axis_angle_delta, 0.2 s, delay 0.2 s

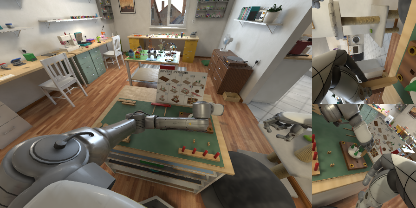R 603 -303 240, 0 0 -100, 52 85 0, 6, tips 17 35 123, 18 67 124, 7 47 80, -11 44 71. L 730 -51 172, 80 21 -57, -27 96 -3, 2, tips 16 -38 134, 18 -65 135, 7 -48 67, -11 -47 60. Base. Camera 131 37 648, 66 35 -66, 47 -88 0

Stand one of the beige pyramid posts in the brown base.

right position: 0.0 0.0 0.0; gripper: 0.6; thumb: 0.0 0.1 0.0; index: 0.0 -0.1 0.0; middle: 0.0 0.0 0.0; ring: 0.0 0.0 0.0
left position: -0.6 -1.1 -4.8; rotation: 0.37 -0.58 -0.72 2.0; gripper: 0.0; thumb: 0.1 -0.7 -0.2; index: 0.0 0.8 -0.2; middle: 0.0 0.0 0.1; ring: 0.0 0.0 0.0
base: 0.0 0.0 0.0
